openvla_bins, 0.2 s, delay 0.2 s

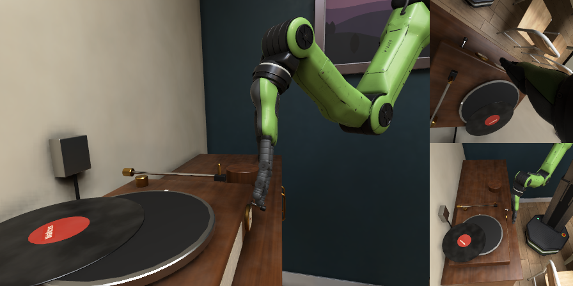R 14 16 411, -83 52 19, 43 82 -36, 30, tips 56 104 74, 26 144 97, 5 153 102, -18 145 98. Camera 1172, -5 -99 -16

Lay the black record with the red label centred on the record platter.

121 136 126 100 173 132 79 128 128 128 128 128 128 128 128 128 128 128 128
